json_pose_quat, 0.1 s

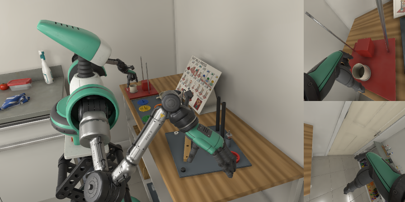R 334 -560 326, -1 0 -100, 77 -64 0, 96, tips 15 -12 123, 21 106 124, 4 106 125, -13 107 122, -28 104 102. L 357 738 81, -2 -1 -100, -76 -65 2, 71, tips 15 12 123, 16 -105 124, 6 -44 79, -10 -40 66, -21 -39 59. Base. Camera 58 -1062 816, 21 87 -44, 96 -28 -8
{"right": {"position": [0.334, -0.560, 0.326], "rotation": [0.001, -0.905, -0.425, 0.003], "gripper": 0.096, "thumb": [0.015, -0.012, 0.123], "index": [0.021, 0.106, 0.124], "middle": [0.004, 0.106, 0.125], "ring": [-0.013, 0.107, 0.122], "little": [-0.028, 0.104, 0.102]}, "left": {"position": [0.357, 0.738, 0.081], "rotation": [0.008, 0.907, -0.420, -0.007], "gripper": 0.071, "thumb": [0.015, 0.012, 0.123], "index": [0.016, -0.105, 0.124], "middle": [0.006, -0.044, 0.079], "ring": [-0.010, -0.040, 0.066], "little": [-0.021, -0.039, 0.059]}, "base": [0.000, 0.000, 0.000]}

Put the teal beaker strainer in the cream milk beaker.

{"right": {"position": [0.334, -0.561, 0.326]}, "left": {"position": [0.356, 0.736, 0.085], "gripper": 0.063, "thumb": [0.015, 0.004, 0.124], "index": [0.015, -0.102, 0.124], "middle": [0.006, -0.043, 0.075]}}
